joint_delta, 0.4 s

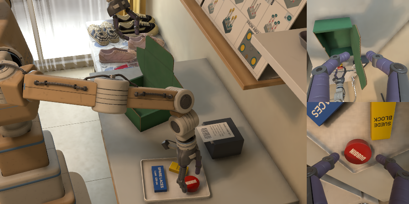R joints 96 36 -128 49 -62 14 72, 509 -505 885, 12 -16 -98, 80 60 0, 69, tips 0 -44 146, 0 42 147. L joints 116 25 -104 91 -53 14 -3, 506 82 1094, 31 -45 -84, 94 26 20, 30, tips 0 24 146, 0 -23 147. Torso joints 524. Base. Camera 92 -1188 1873, 29 71 -65, 93 -36 2

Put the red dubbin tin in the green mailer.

R477495503486518497500503t500499500i500502500 Lt500500500i500500501 B500500500
